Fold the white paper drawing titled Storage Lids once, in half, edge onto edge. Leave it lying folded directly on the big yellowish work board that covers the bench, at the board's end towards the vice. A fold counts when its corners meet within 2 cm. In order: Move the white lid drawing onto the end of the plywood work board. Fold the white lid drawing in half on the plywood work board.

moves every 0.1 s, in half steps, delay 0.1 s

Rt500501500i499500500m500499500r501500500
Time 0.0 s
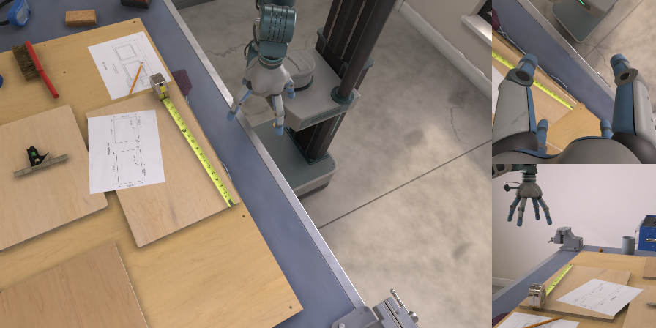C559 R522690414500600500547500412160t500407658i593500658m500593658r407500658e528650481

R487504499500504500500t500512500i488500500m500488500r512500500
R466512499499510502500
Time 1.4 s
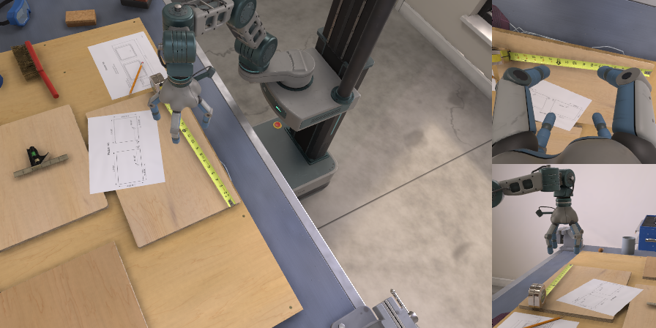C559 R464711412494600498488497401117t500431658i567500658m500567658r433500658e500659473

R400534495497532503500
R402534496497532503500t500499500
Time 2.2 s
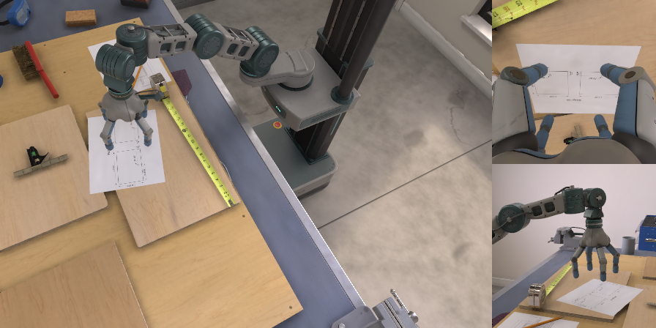C559 R426726412491600498449493415127t500427657i573500657m500573657r427500657e479679462

hold
hold
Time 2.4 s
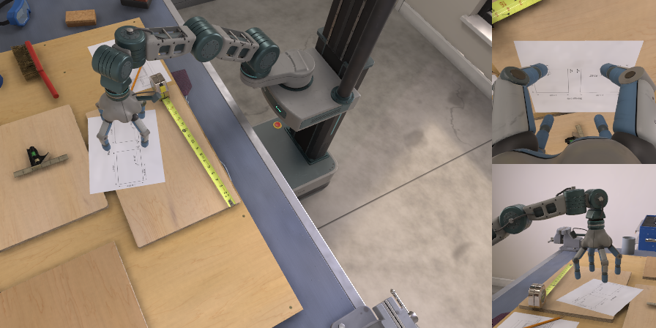C559 R425726412491600498448493415127t500427657i573500657m500573657r427500657e479680461

R501498498499500502500
hold
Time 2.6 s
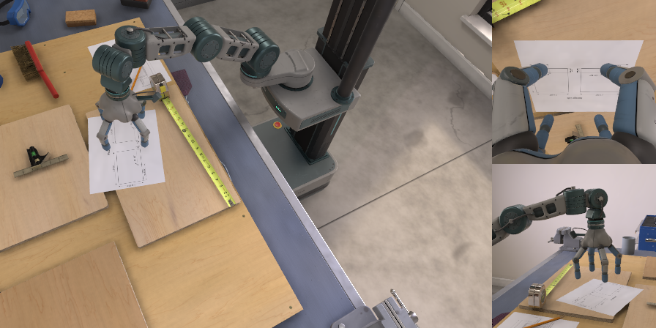C559 R425726411490599498448493415127t500427657i573500657m500573657r427500657e478680461

R499500497
R492510494
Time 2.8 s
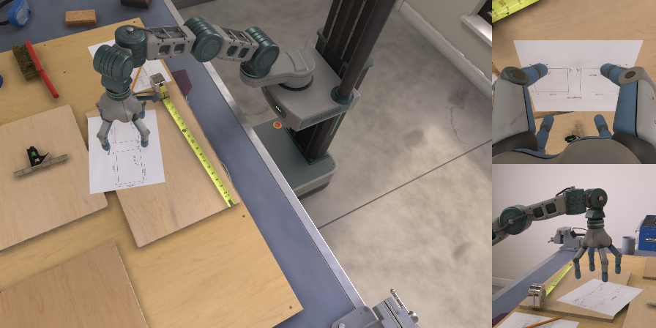C559 R424726412490599497448492415127t500427657i573500657m500573657r427500657e478681461

R485522489
R474534485
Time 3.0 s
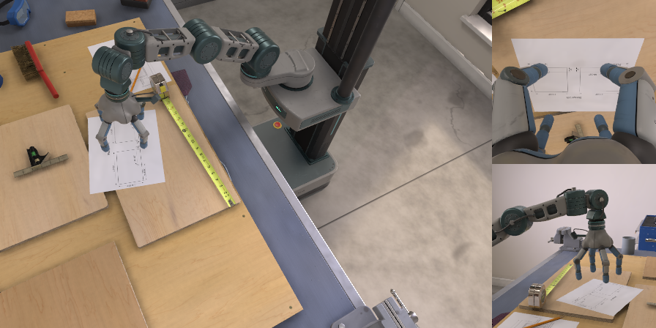C559 R423727411490599497448493415127t500427657i573500657m500573657r427500657e478681460

R470542483
R478546484
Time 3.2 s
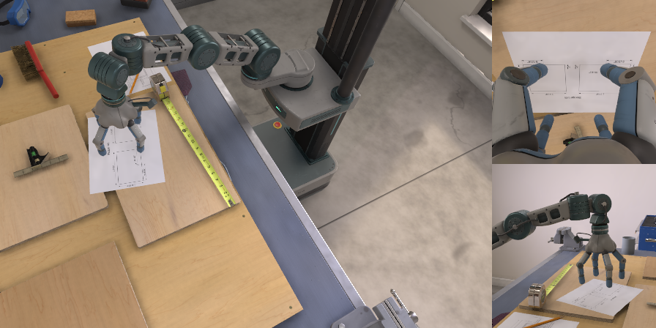C559 R420731409490599497448493415127t500427657i573500657m500573657r427500657e476685458

R486540492
R493530497
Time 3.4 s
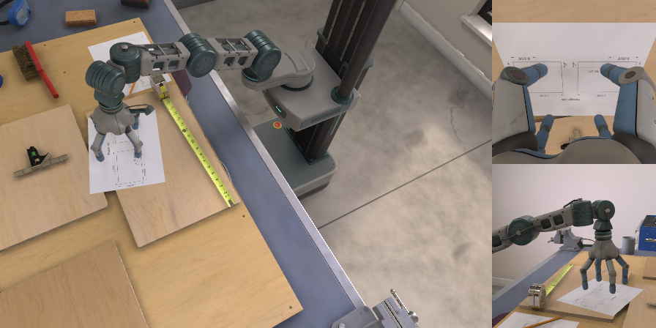C559 R418736408490599498448493415127t500427657i573500657m500573657r427500657e475690455

R498522499
R500518500
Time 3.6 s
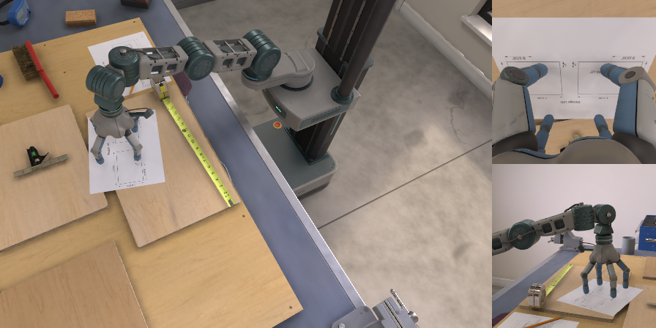C559 R418739407490599498448493415127t500427657i573500657m500573657r427500657e473693455

R500516500
R500514500
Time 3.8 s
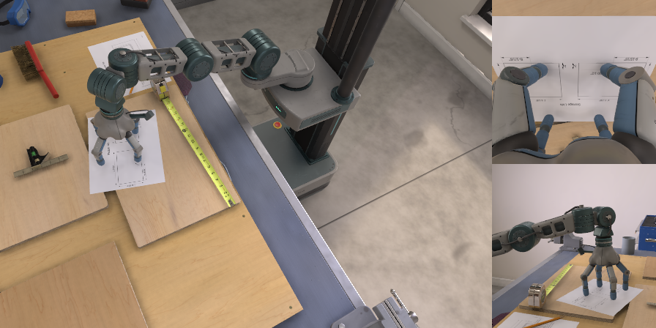C559 R418741407490599497448492415127t500427657i573500657m500573657r427500657e473695456

R502512501
R506512502
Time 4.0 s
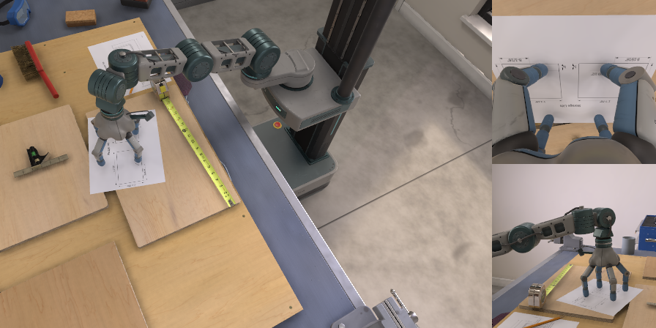C559 R418742408490599497448492415127t500428657i573500657m500573657r427500657e472696456

R511512505
R519512510t500498500
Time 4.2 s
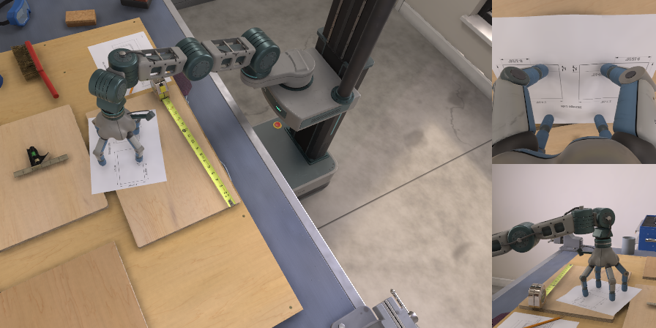C559 R419742408490600498448493415126t500429657i573500657m500573657r427500657e472696457

R525512513t500497500i500500501
R521512511
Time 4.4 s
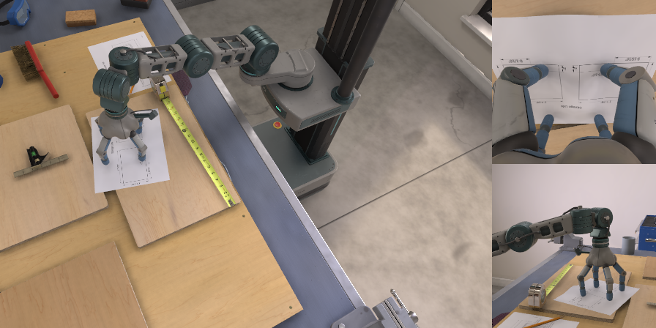C559 R421742409490600498448493415125t500429657i573500657m500573657r427500657e472695459

R514510508t500496500
R507502503
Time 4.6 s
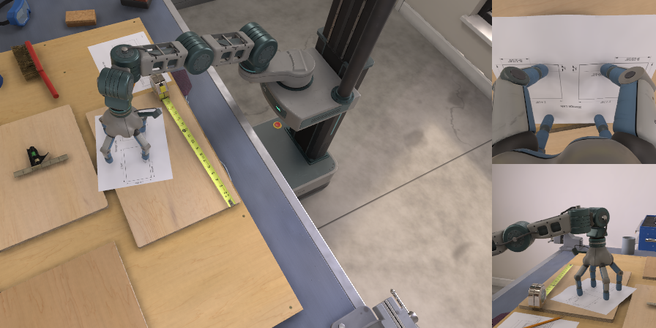C559 R424742411491600498448493415126t500428657i573500657m500573657r427500657e472694462

R500492500
R490482498
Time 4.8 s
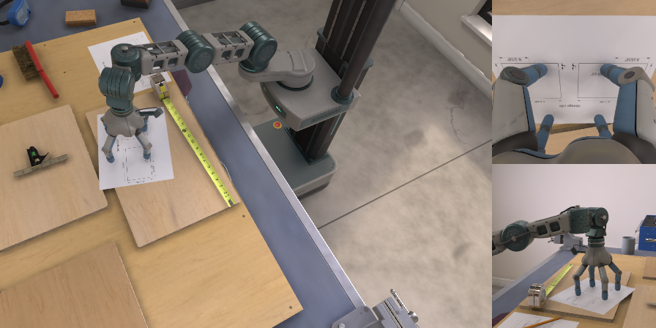C559 R424742411491600498448493415128t500426657i573500658m500573657r427500657e472694462

R482478497t500501500
R474488494
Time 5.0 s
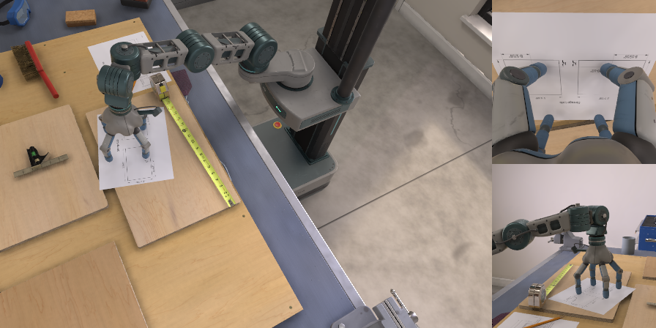C559 R423739411490599497448493415129t500425657i573500658m500573657r427500657e473693462

R472500490
R479512493t500501500
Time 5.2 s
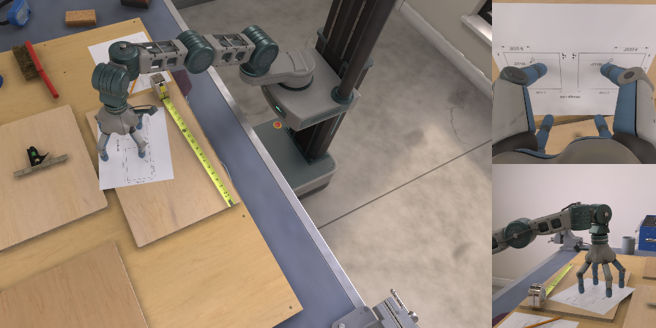C559 R419739410491600497448493415128t500426657i573500658m500573657r427500657e473692459

R488518497
R495520502
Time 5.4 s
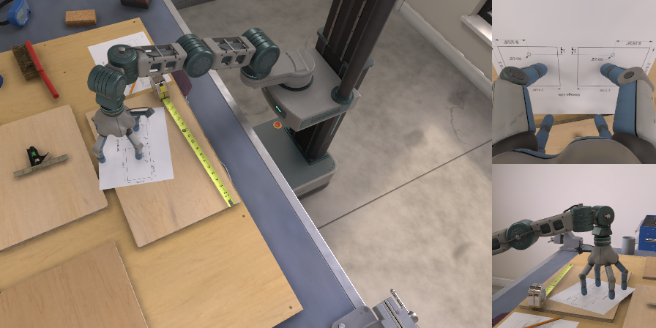C559 R418740409490599497448493415128t500426657i573500658m500573657r427500657e472693458

R497516501
R500512500
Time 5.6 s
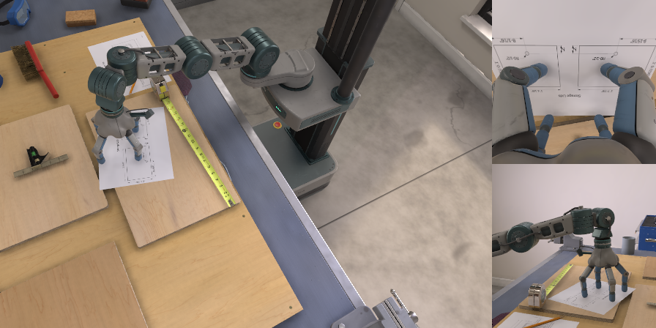C559 R418742409490599497448492415127t500427657i574500658m500573657r427500657e471695458

hold
hold
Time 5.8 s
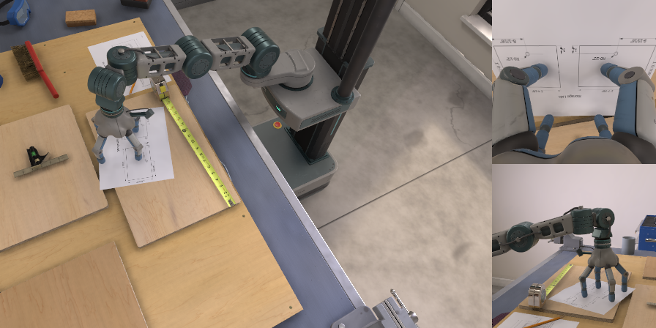C559 R418742410491600497448493415127t500427657i574500658m500573657r427500657e472695458

hold
hold
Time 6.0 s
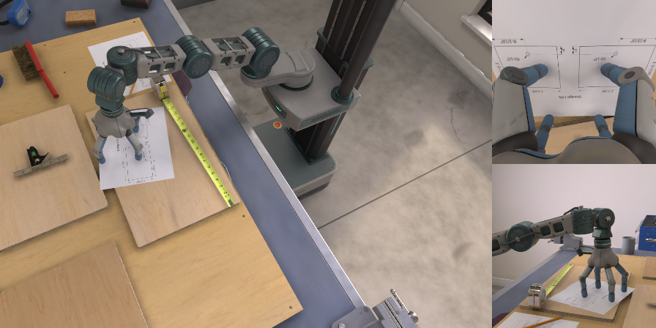C559 R418742410491600497448493415127t500427657i574500658m500573657r427500657e472695458

Rt500499501i499500500
R499510497t500504500i495500499m500495500r505500500
R502508496i495500500
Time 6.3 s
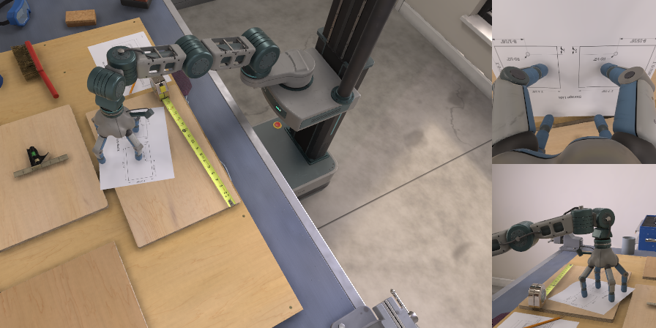C559 R418742410491600498448493415126t500428657i574500658m500573657r427500657e472695458

R503508497t500505500i495500500m500494500r506500500
R504508500t500506500i493500500m500494500r506500500
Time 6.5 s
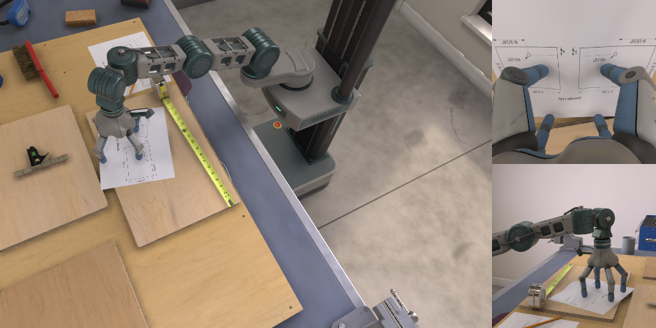C559 R418742410491600498448494415122t500429657i572500657m500570657r430500657e472695458

R506508500t500512500i487500500m500494500r506500500
R507508499t500505501i492500501m500493501r507500501
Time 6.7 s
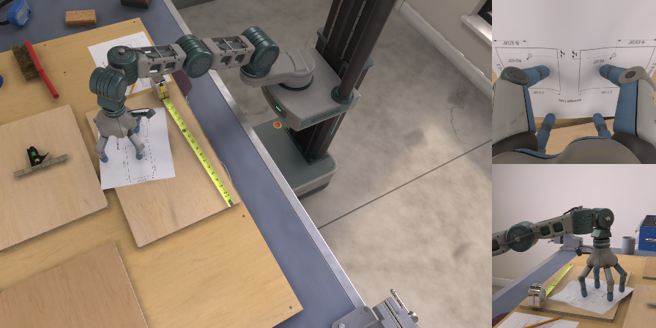C559 R419742410491600498448493415117t500432657i571500657m500568657r433500657e472695459

R505508498t500510501i485500501m500486500r514500500
R505508498t500513500i480500500m500480499r520500499
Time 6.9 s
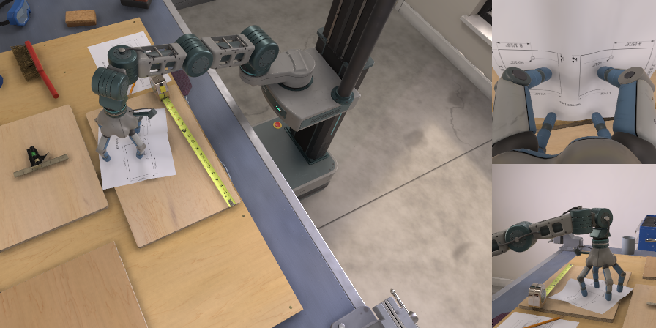C559 R420742410491600498448493415108t500437657i566500657m500564657r436500657e472695460

R507510499t500513499i481500499m500482498r518500498
R504510500t500514499i481500498m500485498r515500498
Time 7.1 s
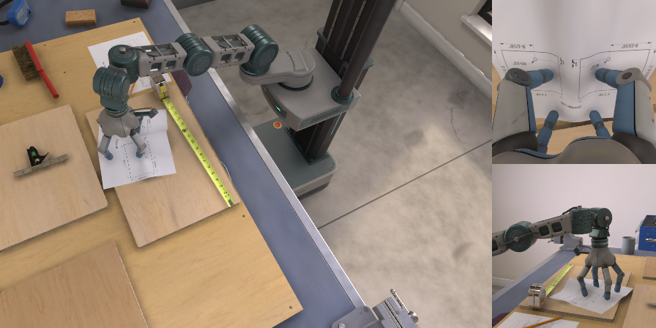C559 R421742410491600498448493415094t500441657i560500657m500555657r445500657e472694460

R504510502t500513498i482500497m500486497r514500497
R504508500t500513499i485500498m500488498r512500498
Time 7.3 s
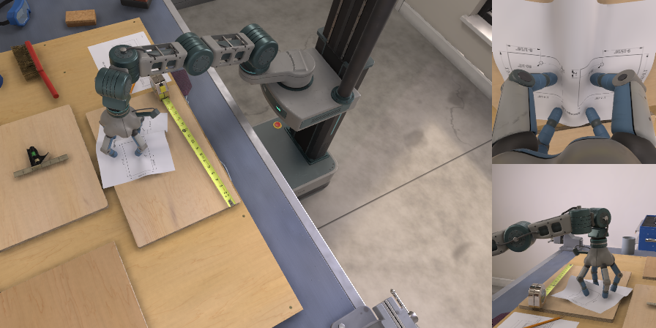C559 R422742410491600498448493415076t500449656i549500656m500544656r456500656e472695461

R508506497t500512499i488500498m500489498r511500498
R507500499t500510499i491500498m500491498r509500498
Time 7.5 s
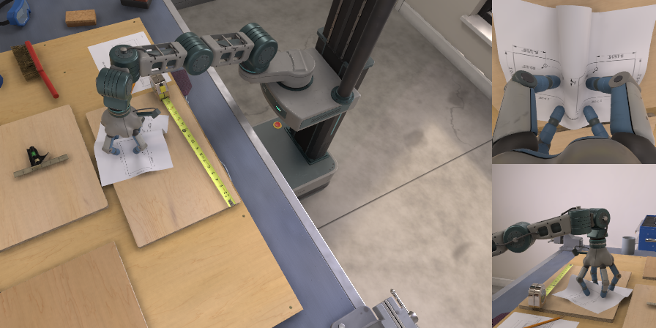C559 R422742411490600498448493415058t500458655i537500655m500535655r465500655e472695462

R506496500t500509499i491500498m500492498r508500498
R508490501t500507499i492500499m500493499r507500499
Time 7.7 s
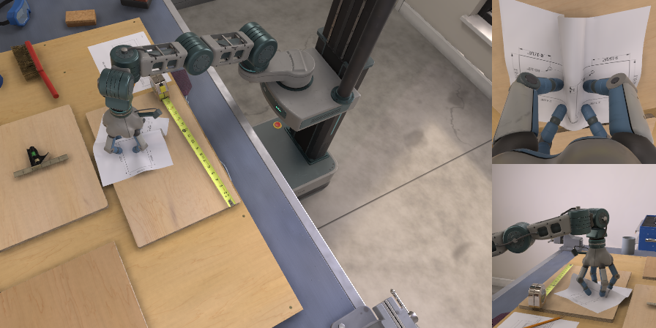C559 R423742411490599498448493415049t500463655i533500654m500531654r468500654e472695462

R508488501t500506499i493500499m500494499r506500499
R508486501t500505500i494500500m500495500r506500500
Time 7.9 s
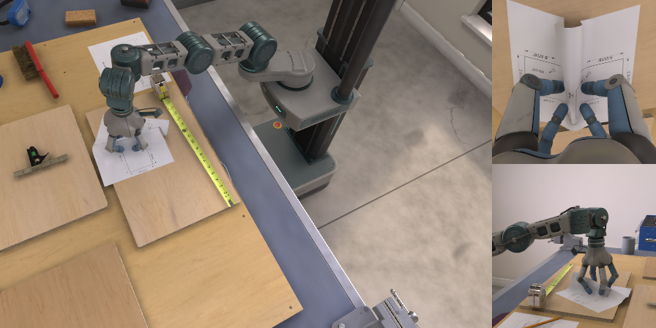C559 R424741411490599498448493415040t500468654i529500653m500527653r473500653e472694463

R508484501t500505500i495500500m500495500r505500500
R508482501t500504500i496500500m500495500r505500500
